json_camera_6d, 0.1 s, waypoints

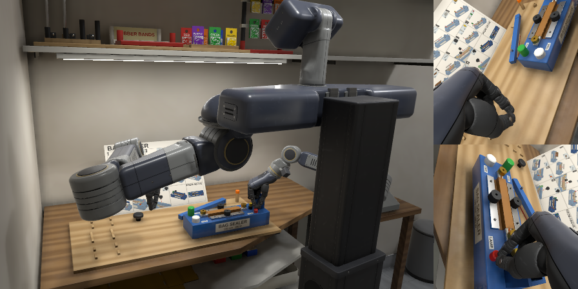R 153 232 1370, -4 96 26, -99 -7 8, 0, tips 15 41 125, 17 51 125, 7 44 68, -9 40 61, -21 40 55. L -204 193 1143, -3 97 25, -25 23 -94, 0, tips 14 -39 124, 17 -50 125, 7 -44 68, -10 -41 61, -22 -40 55. Base. Camera 657, 3 -97 -25
{"right": {"position": [0.153, 0.232, 1.370], "rotation": [-0.095, 0.254, -0.963, -0.994, -0.067, 0.080], "gripper": 0.000, "thumb": [0.015, 0.041, 0.125], "index": [0.017, 0.051, 0.125], "middle": [0.007, 0.044, 0.068], "ring": [-0.009, 0.040, 0.061], "little": [-0.021, 0.040, 0.055]}, "left": {"position": [-0.204, 0.193, 1.143], "rotation": [0.967, 0.089, -0.238, -0.252, 0.234, -0.939], "gripper": 0.000, "thumb": [0.014, -0.039, 0.124], "index": [0.017, -0.050, 0.125], "middle": [0.007, -0.044, 0.068], "ring": [-0.010, -0.041, 0.061], "little": [-0.022, -0.040, 0.055]}, "base": [0.000, 0.000, 0.000]}

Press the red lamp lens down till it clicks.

{"right": {"position": [0.152, 0.247, 1.374], "rotation": [-0.092, 0.251, -0.963, -0.995, -0.055, 0.081], "gripper": 0.000, "thumb": [0.016, 0.046, 0.122], "index": [0.017, 0.049, 0.125], "middle": [0.007, 0.044, 0.067], "ring": [-0.010, 0.040, 0.061], "little": [-0.021, 0.040, 0.055]}, "left": {"position": [-0.204, 0.194, 1.144], "rotation": [0.967, 0.088, -0.238, -0.252, 0.234, -0.939], "gripper": 0.000, "thumb": [0.015, -0.043, 0.123], "index": [0.018, -0.048, 0.124], "middle": [0.007, -0.044, 0.068], "ring": [-0.010, -0.041, 0.062], "little": [-0.021, -0.041, 0.055]}, "base": [0.000, 0.000, 0.000]}
